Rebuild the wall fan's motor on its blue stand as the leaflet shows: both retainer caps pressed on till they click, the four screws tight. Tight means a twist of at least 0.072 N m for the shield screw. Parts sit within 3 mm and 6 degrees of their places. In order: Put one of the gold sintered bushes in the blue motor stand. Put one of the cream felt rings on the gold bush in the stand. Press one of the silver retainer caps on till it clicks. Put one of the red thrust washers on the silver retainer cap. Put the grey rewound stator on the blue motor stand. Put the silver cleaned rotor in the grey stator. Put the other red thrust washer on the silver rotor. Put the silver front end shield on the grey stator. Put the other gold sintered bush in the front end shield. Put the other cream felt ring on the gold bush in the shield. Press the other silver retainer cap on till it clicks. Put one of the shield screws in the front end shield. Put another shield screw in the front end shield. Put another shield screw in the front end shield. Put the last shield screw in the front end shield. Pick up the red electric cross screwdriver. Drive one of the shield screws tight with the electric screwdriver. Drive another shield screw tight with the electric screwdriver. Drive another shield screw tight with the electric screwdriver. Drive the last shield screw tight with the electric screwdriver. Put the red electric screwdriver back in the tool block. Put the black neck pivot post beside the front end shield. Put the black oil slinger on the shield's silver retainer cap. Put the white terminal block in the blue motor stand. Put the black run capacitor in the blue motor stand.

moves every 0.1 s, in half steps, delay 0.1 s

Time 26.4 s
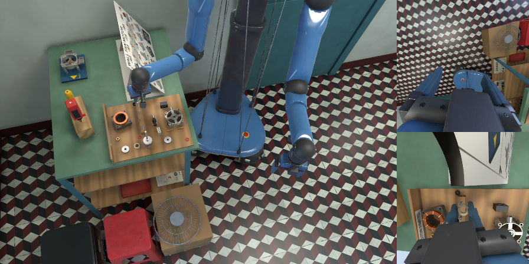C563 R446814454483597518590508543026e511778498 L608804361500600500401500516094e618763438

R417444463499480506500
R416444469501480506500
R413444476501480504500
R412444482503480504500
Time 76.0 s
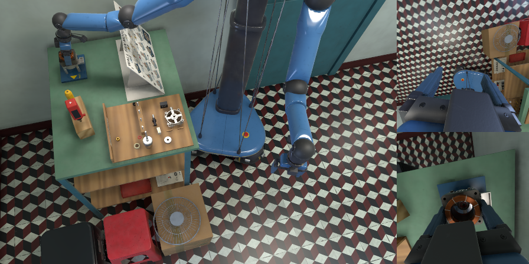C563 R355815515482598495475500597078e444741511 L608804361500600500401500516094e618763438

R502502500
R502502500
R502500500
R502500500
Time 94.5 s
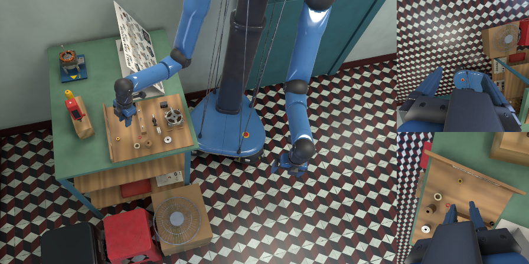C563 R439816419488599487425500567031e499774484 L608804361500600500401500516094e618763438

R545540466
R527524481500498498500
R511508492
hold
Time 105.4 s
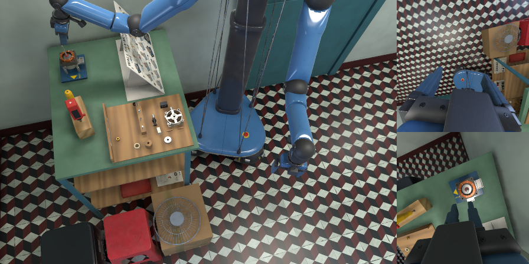C563 R365778510476597499491499600025e453752507 L608804361500600500401500516094e618763438

R584484429502466512540
R579496424502464512540
R578506420502462510540
R578514420501462508540
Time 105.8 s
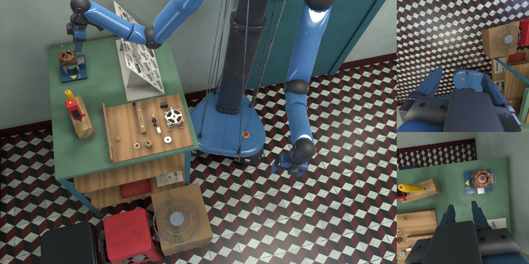C563 R385773492465594493464494593055e472766501 L608804361500600500401500516094e618763438

R578518418503460506529
R578520418503460506500
R578522420503460504500
R580524422504458501500
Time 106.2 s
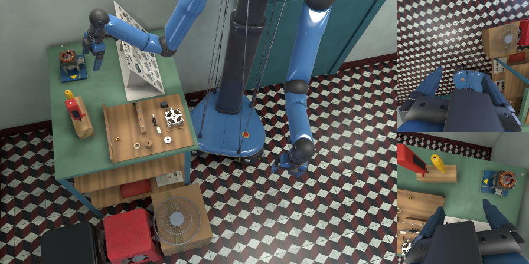C563 R403777475464592484438489578092e487773498 L608804361500600500401500516094e618763438

R583526423504458499500
R583528425504458497500
R586530431504458497500
R591534436505458495500
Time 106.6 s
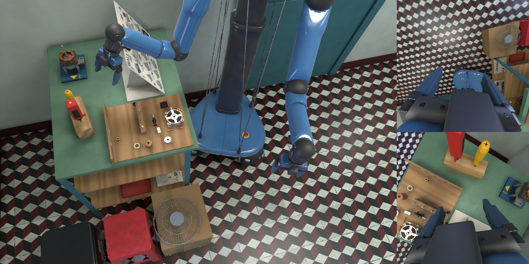C563 R421783458471593477417487554092e499776497 L608804361500600500401500516094e618763438

R594536442507458493500
R595538448507458493500
R596542458507460493500
R598548467507462491500
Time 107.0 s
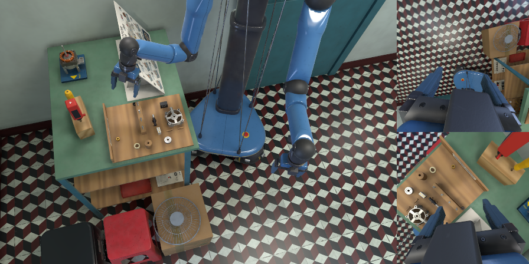C563 R442791446482595475404489525092e509778499 L608804361500600500401500516094e618763438

R597554476509462490500
R597558484509464492500
R596562492509466492500
R595564498509468492500
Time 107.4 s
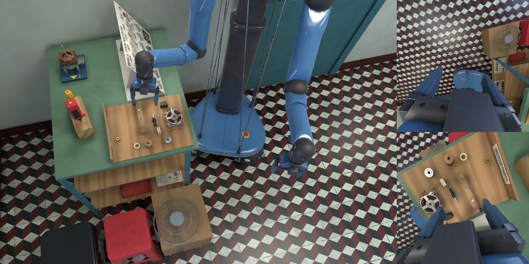C563 R463804441494597479400493497092e519779507 L608804361500600500401500516094e618763438

R593566501507470493500
R591566501505472493500
R579556501505478495500
R560540498504484497500
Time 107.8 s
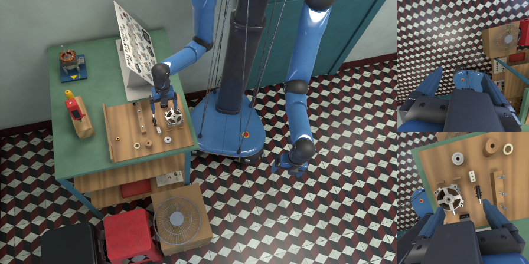C563 R481817441502599483403498476092e524778514 L608804361500600500401500516094e618763438

R536522496
R514510500
hold
hold
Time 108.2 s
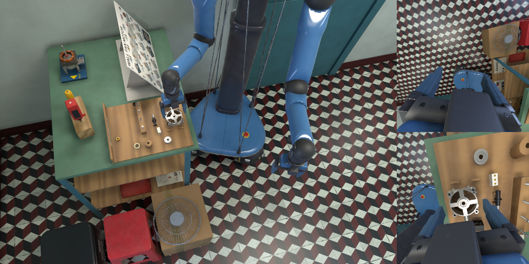C563 R490823440504599485405500470092e525777519 L608804361500600500401500516094e618763438

R498498500500498500500
hold
hold
hold
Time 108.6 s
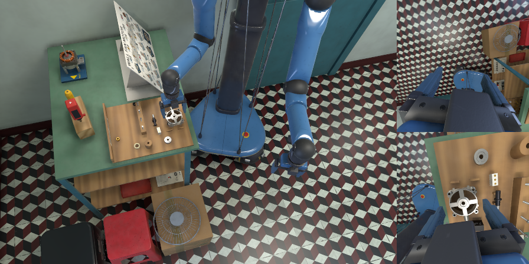C563 R490822440504599485405500469092e525777518 L608804361500600500401500516094e618763438

hold
R500500500
hold
R500502500
R500516498500502500500
R500532498
R500542498
R500542500
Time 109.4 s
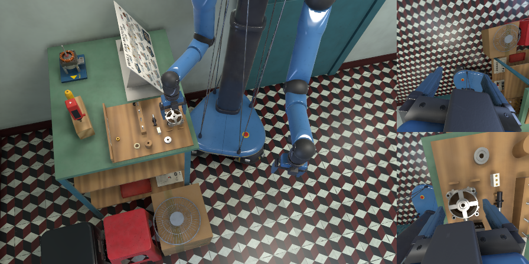C563 R490827440504599485405500470092e525777519 L608804361500600500401500516094e618763438

R500526500
hold
hold
R500500502498500498460
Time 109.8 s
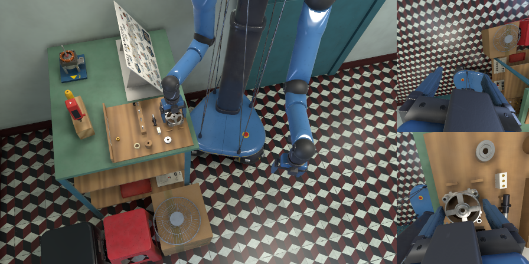C563 R490832440504599485405500470092e525777519 L608804361500600500401500516094e618763438

R500500502498500498460
R500500500500500500460
hold
R500500500500500500460
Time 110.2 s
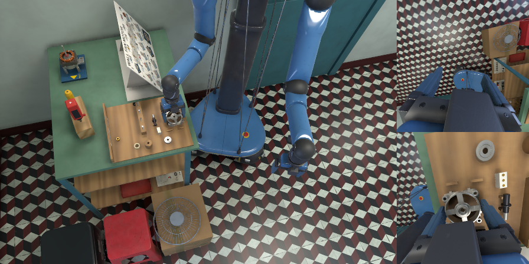C563 R490832440505599485405500470078e525777519 L608804361500600500401500516094e618763438

R500500500500500500490
R500500500500500500490
R500500500500500500490
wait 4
R500486500
R494470499
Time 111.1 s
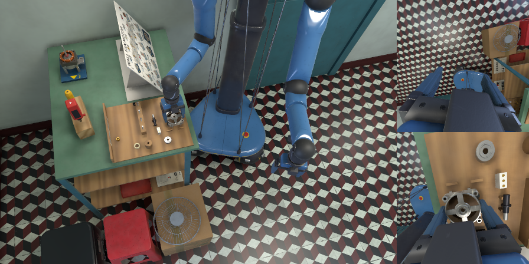C563 R490832440505599485405500470077e525777519 L608804361500600500401500516094e618763438

R468458491
R438450482500502500500
R420444481500514500500
R414442484500526500500
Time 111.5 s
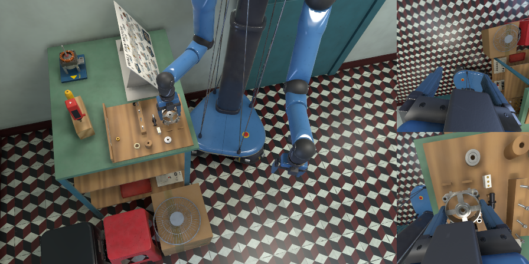C563 R481822437505599484404500471077e521778510 L608804361500600500401500516094e618763438

R411442488500538502500
R410442495500544502500
R409444503498550502500
R410446509496554503500
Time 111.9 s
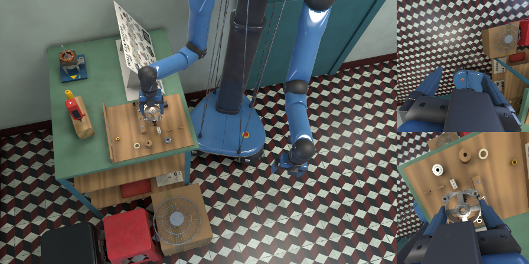C563 R463811435500599483400500496077e514778501 L608805361500600500401500516094e618763438

R410448517495556505500
R409448523495558505500
R410448531493560505500
R413452539493562507500
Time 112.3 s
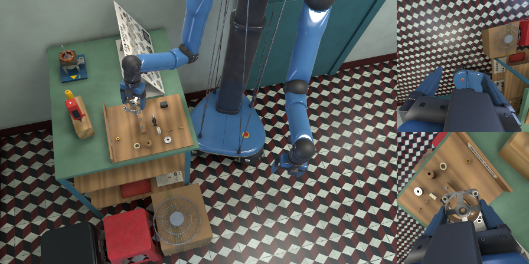C563 R443799439490598482408498539077e505777495 L608804361500600500401500516094e618763438

R417454548491566508500
R420454558489568508500
R424454565488568510500
R429456571488568510500
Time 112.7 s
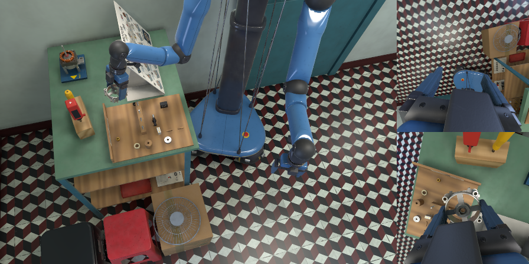C563 R424789449477596483438499578077e497775493 L608804361500600500401500516094e618763438

R431458574486568511500
R434462578486568511500
R436464580486568511500
R436464580485566509500
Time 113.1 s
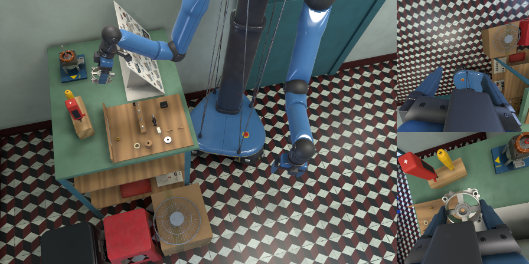C563 R409780466462592489486506599077e491774495 L608804361500600500401500516094e618763438

R434468580487566504500
R432472578486564502500
R430476577488562498500
R429482575489560494500
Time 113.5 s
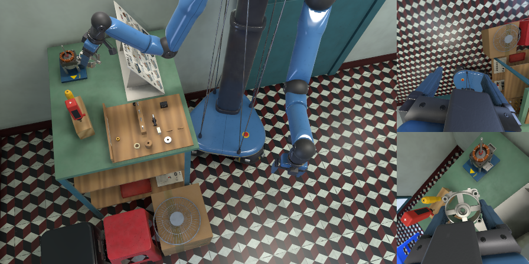C563 R392773485456590501541519589077e477769498 L608804361500600500401500516094e618763438

R427486571490558488500
R426488569491556483500
R426492565492554479500
R425498561494550475500
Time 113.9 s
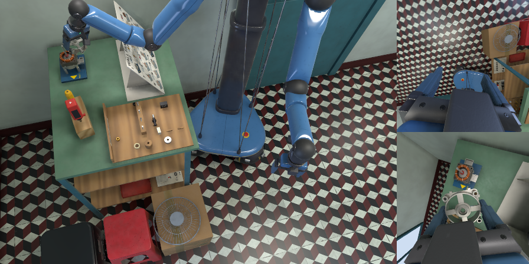C563 R378770499467594511573519565077e463760500 L608804361500600500401500516094e618763438

R432500552496542476500
R438502541497534480500
R445504534497528484500
R456504526498520490500
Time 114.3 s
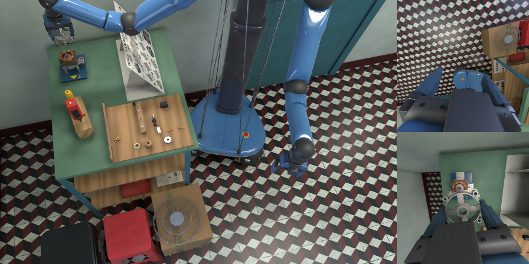C563 R360771512491598515594504533077e440736505 L608804361500600500401500516094e618763438

R468504517499514494500
R485502507
hold
hold
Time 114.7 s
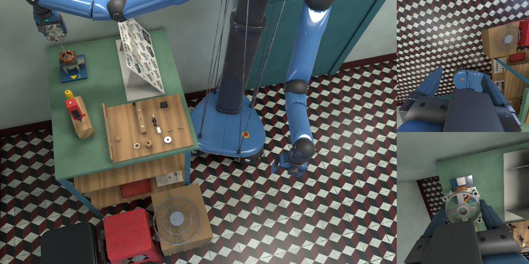C563 R355772516496599515597500525077e436728506 L608804361500600500401500516094e618763438

hold
hold
hold
R500506500e500508498 L500506500e500508500
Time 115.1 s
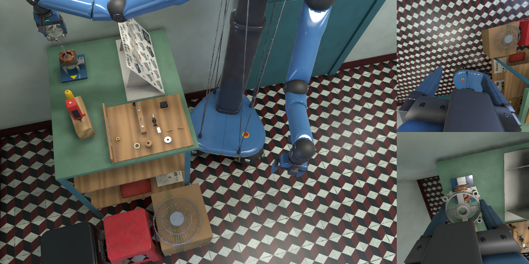C563 R355772515496599515597500525077e436728506 L608804361500600500401500516094e618763438

R500522500e500524498 L500522500e500522500
R500538500e500538498 L500538500e500536500
R500546498e502544498 L500548500e500542502
R500548500e502544498 L500550500e500542502
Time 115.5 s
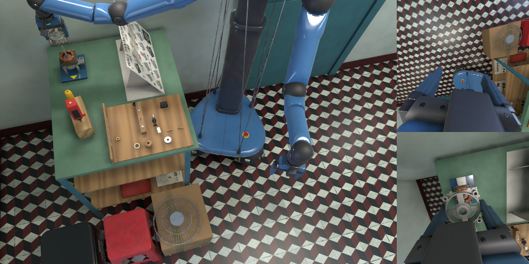C563 R355779515496599515597500525077e436735506 L608812361500600500401500516094e618770438

R502542500e502542500 L502544500e500542502
R502530502e500540500 L502530502e500540498
R500512500e498524498 L500512502e500524498
L500502500
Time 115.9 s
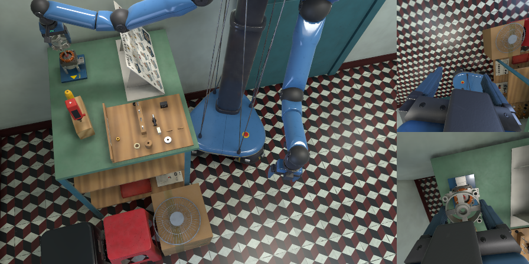C563 R355787515496599515597500525077e436742506 L608819361500600500401500516094e618777438

hold
hold
hold
hold
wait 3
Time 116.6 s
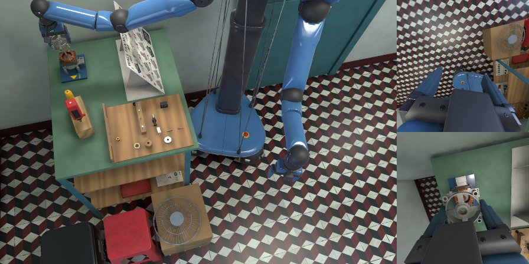C563 R355786515496599515597500525077e436742506 L608819361500600500401500516094e618778438

hold
R502526500502500502500
R502550500
R502544500
R500526500
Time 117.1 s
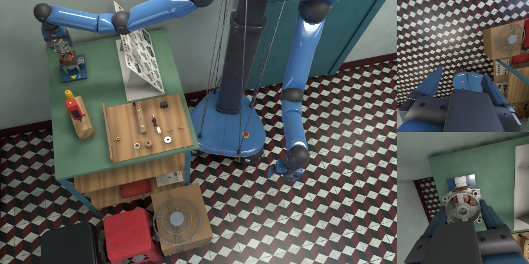C563 R355794515496599516597500525077e437745506 L608819361500600500401500516094e618778438

R500534500
R500552500
R500558500
R500556500
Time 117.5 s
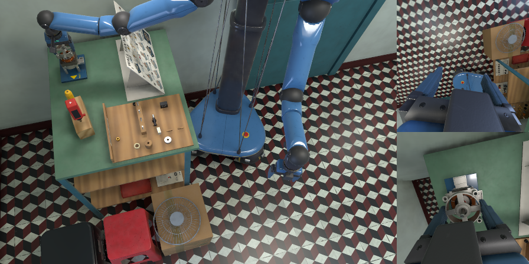C563 R355804515496599516597500525077e437745505 L608819361500600500401500516094e618778438

R500538500
R500520500
R500510500
R502508502
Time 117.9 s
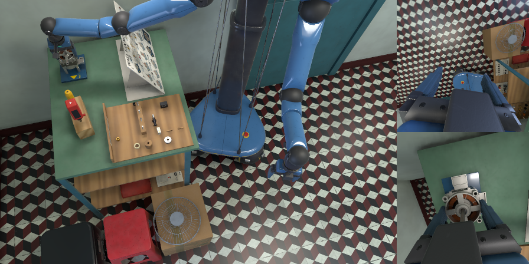C563 R355811515496599516597500525077e437745505 L608819361500600500401500516094e618778438

R500504502
hold
hold
hold
R500502502500500500511
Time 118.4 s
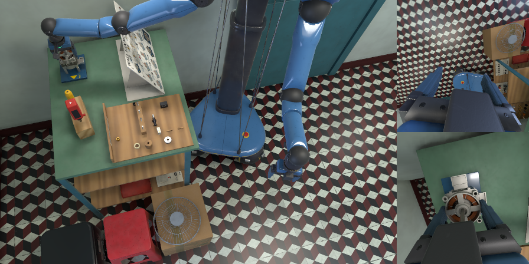C563 R355811515496599516597500525077e437744505 L608819361500600500401500516094e618778438

hold
hold
hold
R500496500
R500474500
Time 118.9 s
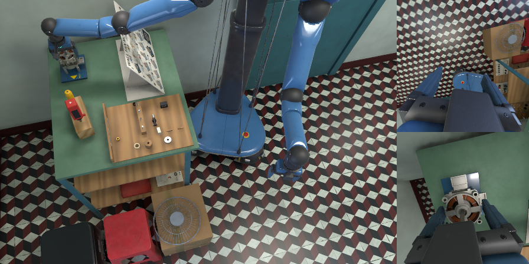C563 R355811515496599516597500525088e437745506 L608819361500600500401500516094e618778438

R500456500
R502468500
R502490500
hold
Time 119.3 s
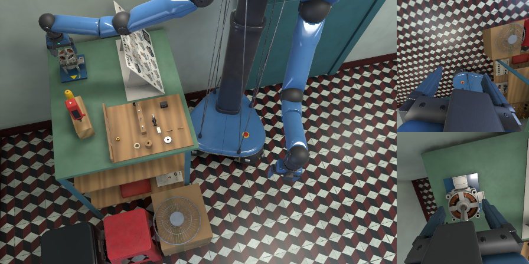C563 R355805515495599516597500525088e438746506 L608819361500600500401500516094e618778438

hold
R500494500 L500494500
R500480500e500482500 L500480500e500482500
R500464500e500464500 L500464500e500464500
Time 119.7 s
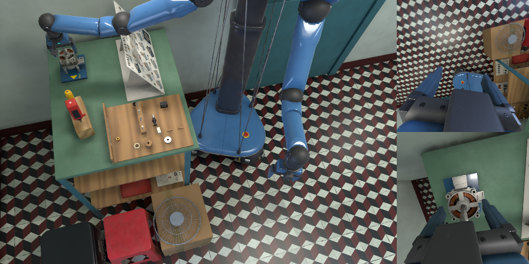C563 R355804515496599516597500525088e437744506 L608818361500600500401500516094e618777438

R500456500e500456500 L502456500e500456500
R502458502e500460500 L502458502e500458500
R502464502e500460500 L500464502e500460502
R500480500e500472500 L500480500e500474502
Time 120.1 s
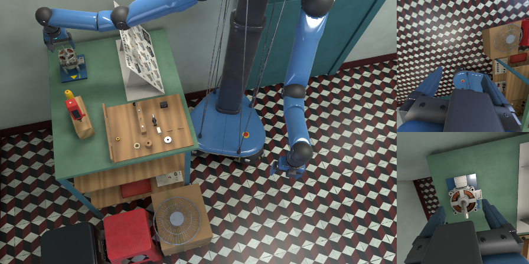C563 R355796515496599516597500525088e437737506 L608810361500600500401500516094e618769438

hold
L500500500
hold
hold
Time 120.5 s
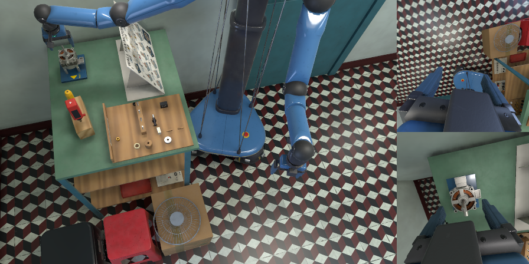C563 R355793515496599516597500525088e437733506 L608808361500600500401500516094e618766438

R500496502
R500484502
R503474493
R510472462500498500500
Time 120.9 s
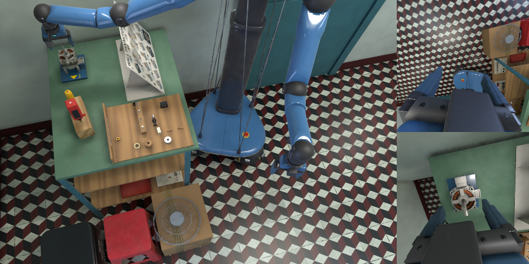C563 R355792515496599516597500525088e437733506 L608807361500600500401500516094e618766438

R518474426500496500500
R521476407500492500500
R524478399500486500500
R523478397500482498500
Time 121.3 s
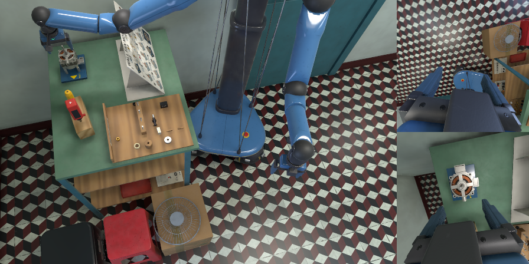C563 R358786502495599516596501529088e440738499 L608807361500600500401500516094e618766438

R524478399500480498460
R524476401500478500460
R526476398498476498460
R528476398498476498500
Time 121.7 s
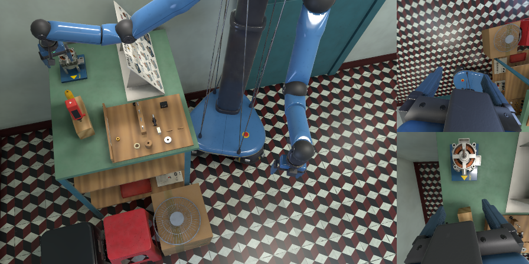C563 R363781479493599515590500543088e444741488 L608807361500600500401500516094e618766438

R530476400498476498500
R532476401498474498460
R534476401498472500468
R536478401498472500500
